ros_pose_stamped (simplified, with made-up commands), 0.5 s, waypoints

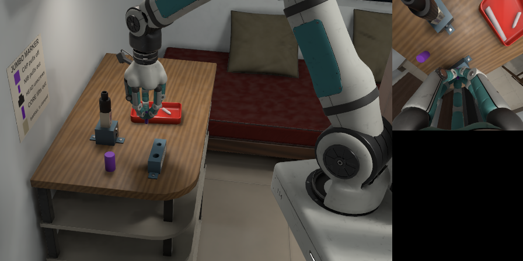R 394 -423 131, -1 0 -100, -93 37 0, 4, tips 0 -9 147, 9 -3 147, 6 8 147, -6 9 147, -10 -3 147. Camera 522 640 813, -20 -80 -57, -98 21 5
pose: {position: {x: 0.3940, y: -0.4234, z: 0.1310}, orientation: {x: 0.561, y: -0.828, z: -0.001, w: 0.002}}
gripper: {position: 0.0043}
thumb: {thumb_x: 0.0000, thumb_y: -0.0092, thumb_z: 0.1468}
index: {index_x: 0.0094, index_y: -0.0031, index_z: 0.1475}
middle: {middle_x: 0.0063, middle_y: 0.0082, middle_z: 0.1474}
ring: {ring_x: -0.0062, ring_y: 0.0089, ring_z: 0.1467}
little: {little_x: -0.0097, little_y: -0.0030, little_z: 0.1472}

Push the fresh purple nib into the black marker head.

pose: {position: {x: 0.4697, y: -0.4781, z: 0.1923}, orientation: {x: 0.552, y: -0.834, z: 0.002, w: 0.001}}
gripper: {position: 0.0017}
thumb: {thumb_x: 0.0000, thumb_y: 0.0049, thumb_z: 0.1383}
index: {index_x: -0.0066, index_y: 0.0026, index_z: 0.1375}
middle: {middle_x: -0.0076, middle_y: -0.0098, middle_z: 0.1324}
ring: {ring_x: 0.0054, ring_y: -0.0078, ring_z: 0.1339}
little: {little_x: 0.0088, little_y: 0.0026, little_z: 0.1347}
